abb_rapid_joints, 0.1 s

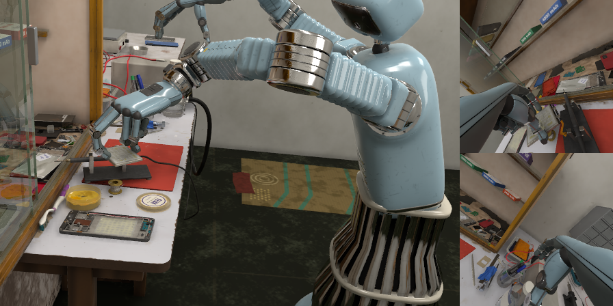R joints 107 74 -47 109 -110 92 -122, 638 -156 244, 0 0 -100, 100 0 0, 108, tips 16 23 126, 25 155 127, 7 155 127, -11 156 122, -28 156 103. L joints 123 76 -102 110 56 -87 109, 671 292 89, 6 3 -100, -70 -71 -6, 52, tips 17 -53 128, 26 -121 128, 7 -123 128, -10 -64 57, -22 -62 51. Torso joints 162. Camera 398 1204 497, 5 -92 -39, -99 -10 11
T_ROB_R: MoveAbsJ [107.5,73.8,-46.8,109.4,-109.7,91.7,-122.4], vmax, fine, tool0;
T_ROB_R: g_MoveTo 108.0;
T_ROB_R: Set_thumb [16.1,22.8,126.3];
T_ROB_R: Set_index [24.9,155.2,127.3];
T_ROB_R: Set_middle [6.5,155.1,127.3];
T_ROB_R: Set_ring [-11.4,155.8,122.5];
T_ROB_R: Set_little [-28.0,155.9,103.0];
T_ROB_L: MoveAbsJ [123.5,76.1,-101.8,109.7,56.1,-87.1,108.7], vmax, fine, tool0;
T_ROB_L: g_MoveTo 52.0;
T_ROB_L: Set_thumb [16.7,-53.2,127.7];
T_ROB_L: Set_index [25.5,-120.8,127.7];
T_ROB_L: Set_middle [6.6,-122.8,127.5];
T_ROB_L: Set_ring [-9.6,-64.2,57.4];
T_ROB_L: Set_little [-22.1,-62.4,50.7];
Set_torso [162.4];

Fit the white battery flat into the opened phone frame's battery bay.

T_ROB_R: MoveAbsJ [107.8,73.9,-46.7,109.3,-109.6,92.0,-122.5], vmax, fine, tool0;
T_ROB_L: MoveAbsJ [124.6,75.9,-103.7,106.7,59.1,-91.2,112.7], vmax, fine, tool0;
T_ROB_L: g_MoveTo 37.1;
T_ROB_L: Set_thumb [17.6,-58.1,127.7];
T_ROB_L: Set_index [25.6,-116.1,127.3];
T_ROB_L: Set_middle [6.6,-120.8,127.2];
T_ROB_L: Set_ring [-10.0,-64.3,57.7];
T_ROB_L: Set_little [-21.2,-61.8,51.2];
Set_torso [160.5];
